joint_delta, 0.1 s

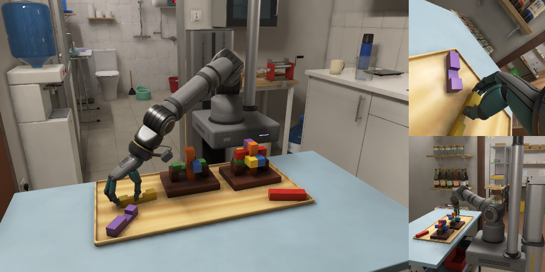R joints 18 64 -43 63 19 36 39, 481 -441 848, 0 2 -100, 12 -99 -2, 34, tips 12 15 105, 18 60 105, 3 62 105. Torso joints 525. Base. Camera 1185 -461 1274, -89 29 -35, 31 95 0

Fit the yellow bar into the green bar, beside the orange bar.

R500500500500500500500483t501514498i500494499m500496499 B500500500
